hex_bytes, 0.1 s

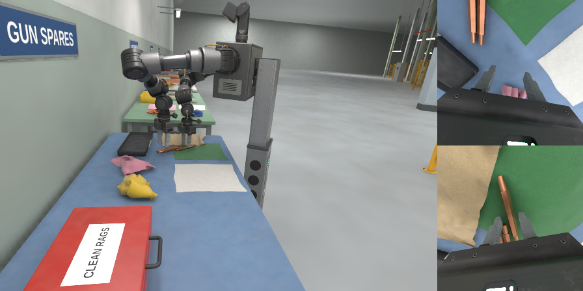R -157 516 1537, 0 100 0, 76 0 -65, 36. L -257 452 1342, 0 100 -1, 70 0 -72, 59. Base. Camera 1351, 2 32 95, 100 -7 0

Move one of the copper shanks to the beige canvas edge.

7FF803839800800800AB980080080080080080076F800800800
